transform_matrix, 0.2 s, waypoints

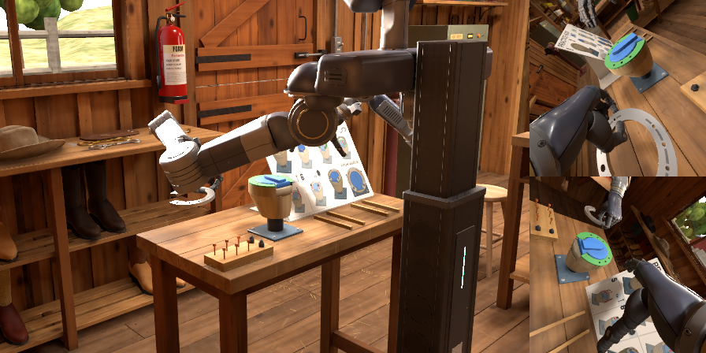R 405 -164 1012, 14 0 -99, 71 70 10, 96, tips 15 -32 111, 21 125 111, 4 125 113, -13 125 109, -29 121 88. L 536 157 929, -1 -2 -100, 2 100 -2, 8, tips 18 -31 108, 18 -61 108, 6 -45 63, -10 -43 56, -22 -41 51. Base. Camera -748 1137 1394, 71 -66 -25, -69 -73 -1
right matrix: -0.690 0.711 0.137 0.405 0.718 0.696 -0.003 -0.164 -0.098 0.096 -0.991 1.012; gripper: 0.096; thumb: 0.015 -0.032 0.111; index: 0.021 0.125 0.111; middle: 0.004 0.125 0.113; ring: -0.013 0.125 0.109; little: -0.029 0.121 0.088
left matrix: -1.000 0.021 -0.012 0.536 0.021 1.000 -0.020 0.157 0.012 -0.020 -1.000 0.929; gripper: 0.008; thumb: 0.018 -0.031 0.108; index: 0.018 -0.061 0.108; middle: 0.006 -0.045 0.063; ring: -0.010 -0.043 0.056; little: -0.022 -0.041 0.051
base: 0.000 0.000 0.000

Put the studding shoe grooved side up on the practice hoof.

right matrix: -0.690 0.711 0.138 0.404 0.718 0.696 -0.003 -0.164 -0.098 0.097 -0.990 1.012
left matrix: -0.979 -0.204 -0.015 0.536 -0.204 0.979 -0.017 0.157 0.019 -0.014 -1.000 0.951; gripper: 0.000; thumb: 0.019 -0.051 0.094; index: 0.022 -0.043 0.096; little: -0.021 -0.041 0.052
